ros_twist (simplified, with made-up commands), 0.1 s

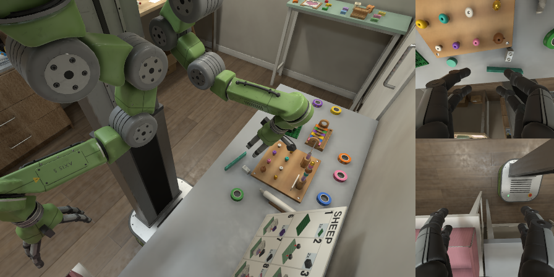R 51 -406 102, 0 0 -100, 0 100 0, 126, tips 18 -74 147, 18 74 147, -18 74 147, -18 -74 147. L 340 218 108, -32 9 -94, -19 -98 -3, 59, tips 19 42 147, 18 -34 147, -18 -33 147, -18 31 147. Base. Camera 514 -331 786, -39 52 -76, 80 60 0

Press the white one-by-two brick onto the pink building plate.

right_twist: {linear: {x: 0.000, y: 0.000, z: 0.000}, angular: {x: 0.00, y: 0.00, z: 0.00}}
right_gripper: {position: 0.126}
right_thumb: {thumb_x: 0.000, thumb_y: 0.000, thumb_z: 0.000}
right_index: {index_x: 0.000, index_y: 0.000, index_z: 0.000}
right_middle: {middle_x: 0.000, middle_y: 0.000, middle_z: 0.000}
right_ring: {ring_x: 0.000, ring_y: 0.000, ring_z: 0.000}
left_twist: {linear: {x: -0.056, y: -0.152, z: -0.071}, angular: {x: -0.08, y: -0.07, z: -0.01}}
left_gripper: {position: 0.041}
left_thumb: {thumb_x: 0.000, thumb_y: -0.044, thumb_z: 0.000}
left_index: {index_x: 0.000, index_y: 0.000, index_z: 0.000}
left_middle: {middle_x: 0.000, middle_y: 0.000, middle_z: 0.000}
left_ring: {ring_x: 0.000, ring_y: 0.000, ring_z: 0.000}
cmd_vel: {linear: {x: 0.000, y: 0.000}, angular: {z: 0.00}}
